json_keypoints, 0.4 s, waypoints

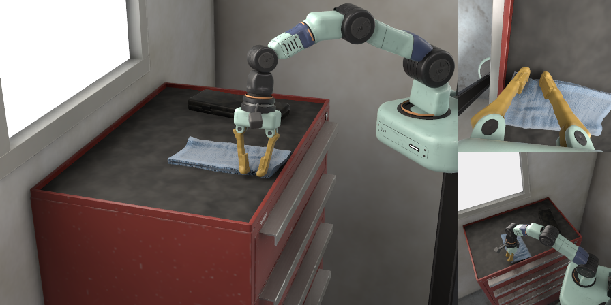R 481 -12 20, 16 14 -98, 68 -73 1, 20. Camera 1143 1235 693, -40 -82 -41, -90 44 -1
{"arm": {"points": [461.3, -29.4, 137.3, 467.0, 2.2, 19.9, 494.0, -26.8, 20.2]}}

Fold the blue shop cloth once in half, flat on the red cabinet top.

{"arm": {"points": [468.2, -35.2, 133.1, 478.0, -8.8, 15.8, 495.2, -27.4, 15.7]}}
